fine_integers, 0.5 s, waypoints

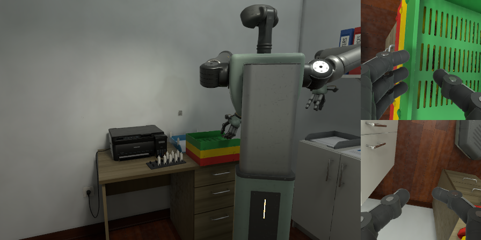R 451 -419 380, 1 0 -100, -71 70 -1, 27, tips 0 -23 145, 23 101 131, 0 22 146, -23 103 129. L 418 150 200, 7 55 -83, 81 46 37, 30, tips 0 25 145, 23 -23 146, 0 -23 147, -23 -23 146. Base. Camera -1069 201 582, 97 16 -19, 16 -99 -1
45105,-41947,37974,-12068,28957,-105,2730,0,-2339,14484,2303,10089,13076,0,2160,14630,-2303,10274,12910,41790,14964,19982,-13134,-25037,-8093,2969,0,2464,14496,2303,-2251,14639,0,-2276,14672,-2303,-2319,14637,0,0,0

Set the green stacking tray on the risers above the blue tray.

45147,-41939,37949,-12073,28966,-119,2722,0,-2370,14398,2303,10212,12977,0,2150,14635,-2303,10204,12951,41254,15998,14607,-12770,-25209,-8009,3042,0,2513,14461,2303,-2305,14636,0,-2263,14678,-2303,-2287,14628,16,39,1
